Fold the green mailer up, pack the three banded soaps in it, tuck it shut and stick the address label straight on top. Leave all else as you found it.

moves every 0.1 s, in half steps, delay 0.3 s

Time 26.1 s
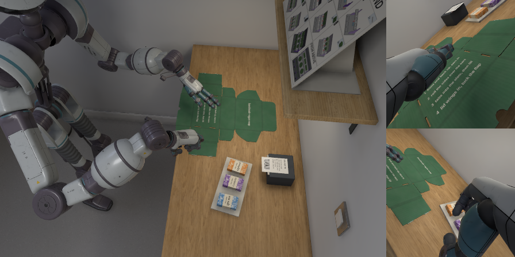C554 R497790436505600504592493539024t524527634i525589635m508554593e375783376 L505834536513599490416517552035t573372592i537322619m506311626e383825608

R580544569500484496500
R579546568501484497500
R580544569502484496500
R579544568502484496500
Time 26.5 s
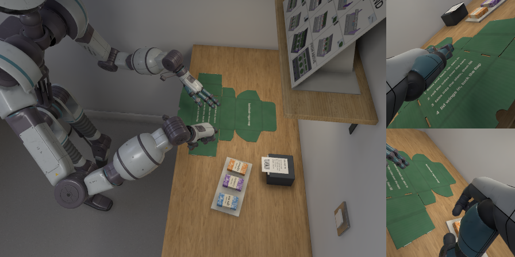C554 R513799450506600505586492550024t524527634i525589635m508554593e389786388 L505834536513599490416517552035t573372592i537323619m506311626e383825608

R577546569501484497500
R577544569500484496500
R576544567500486496500
R564538555501488497500e552476558
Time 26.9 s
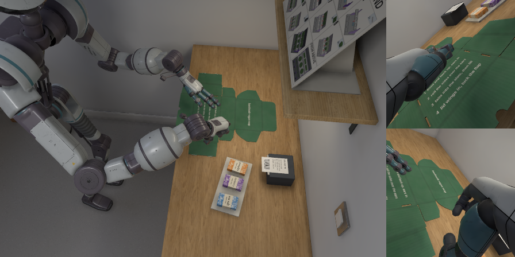C554 R530809466507600507579491560024t524527634i525589635m508554593e403786403 L505834536513599490416517552035t573372592i537323619m506311626e383825608

R548528539501492497500e539476540
R526514517501496497500
hold
hold
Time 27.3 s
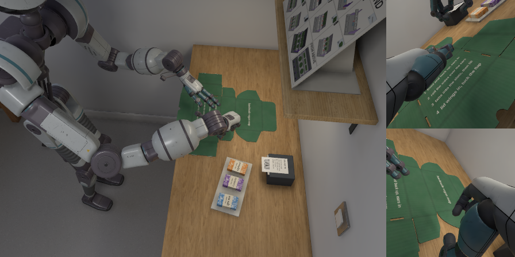C554 R544817479507600507573490568024t524527634i525589635m508554593e417783418 L505834537513599490416517552035t573372592i537323619m506311626e383825608

hold
R500500500
hold
L500514500
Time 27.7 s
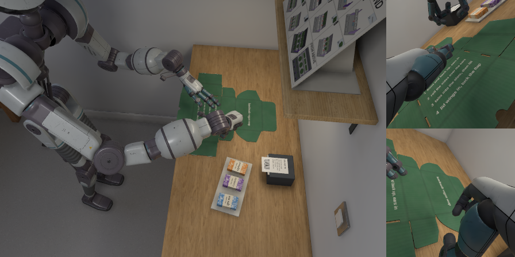C554 R546818480508599508572489569024t524527634i525589635m508554593e419781420 L505834536513599490416517552035t573372592i537323619m506311626e383825608

L502540499
L503558501
L503556501e480508489
L503544501
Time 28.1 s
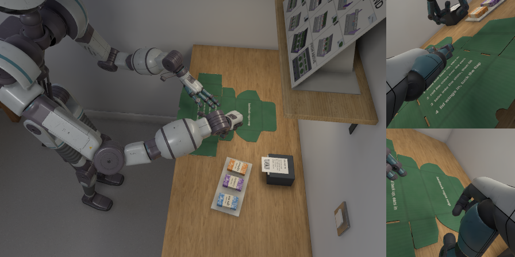C554 R546818481508599508572489569024t524527634i525589635m508554593e419781420 L505835536513599489416517552035t573372592i537323619m506311626e383825608

L500536500
L498528501
L498518501
L495514503
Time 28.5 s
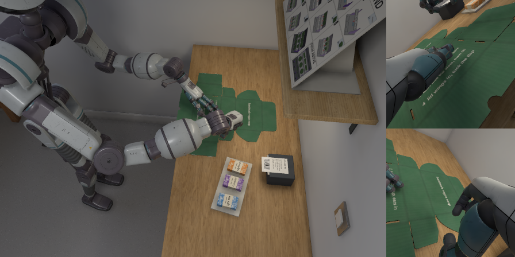C554 R546818480508599508572489569024t524527634i525589635m508554593e419781420 L505847536513599489416517552035t573372592i537323619m506311626e379826606

L490510506
L484506512m500504505
L484504521m500505506
L490504522m500506507
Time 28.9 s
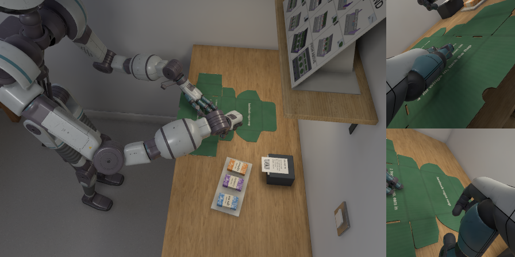C554 R546818480508599508572489569024t524527634i525589635m508554593e419781420 L505849537515598489416518551037t573372592i537322618m506307621e377826607

Li500502502m500507508
Lm499507509
Li500502502m499507509
Lm499508509
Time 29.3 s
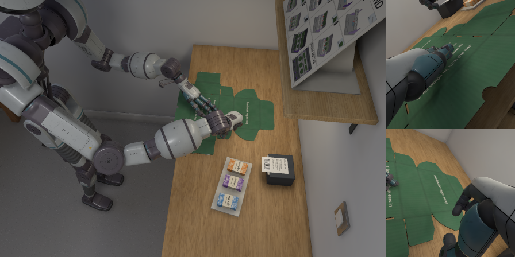C554 R546818480508599508572489569024t524527634i525589635m508554593e419781420 L502849540515598489416519552037t573372592i538322618m507307622e374826609

R502500503 L501494502m498506507
R504498507 L505468501i500501502
R507498508 L524444498499500505500i499500500m499507507
L552430490490502503500i500499499m500503502
